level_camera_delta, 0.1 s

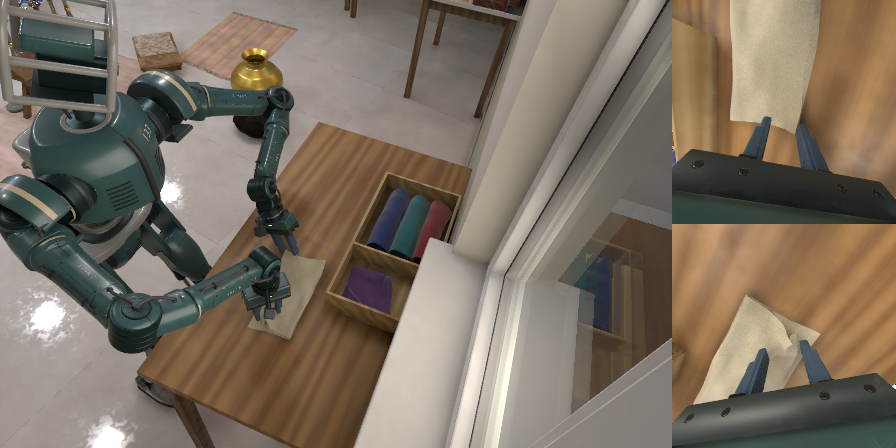R -108 1067 610, -1 100 -1, -91 -1 -42, 44. L -68 1072 816, 35 90 -25, -81 42 41, 36. Base. Camera 1102, 5 76 65, 100 -6 0

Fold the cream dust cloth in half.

R507501503500500500500 L500500500 B500500500
